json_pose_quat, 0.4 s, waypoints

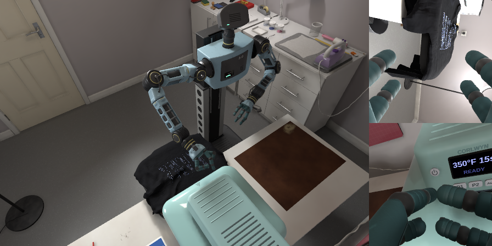R 528 -462 1008, 93 20 -30, 10 -95 -31, 0, tips 1 0 133, 19 13 105, -19 12 106, -19 -12 105. L 283 -84 894, 24 -91 -34, 9 -33 94, 70, tips 19 43 131, 19 -43 131, -19 -42 131, -19 42 131. Camera 995 -825 1991, -59 31 -74, 53 85 -7
{"right": {"position": [0.528, -0.462, 1.008], "rotation": [0.157, -0.806, 0.047, -0.569], "gripper": 0.000, "thumb": [0.001, 0.000, 0.133], "index": [0.019, 0.013, 0.105], "middle": [-0.019, 0.012, 0.106], "ring": [-0.019, -0.012, 0.105]}, "left": {"position": [0.283, -0.084, 0.894], "rotation": [0.571, 0.811, 0.108, 0.075], "gripper": 0.070, "thumb": [0.019, 0.043, 0.131], "index": [0.019, -0.043, 0.131], "middle": [-0.019, -0.042, 0.131], "ring": [-0.019, 0.042, 0.131]}}

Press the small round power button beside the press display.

{"right": {"position": [0.557, -0.463, 1.005], "rotation": [0.157, -0.809, 0.051, -0.564], "thumb": [0.001, -0.001, 0.132], "middle": [-0.019, 0.013, 0.106], "ring": [-0.019, -0.013, 0.106]}, "left": {"middle": [-0.019, -0.043, 0.131], "ring": [-0.019, 0.043, 0.131]}}
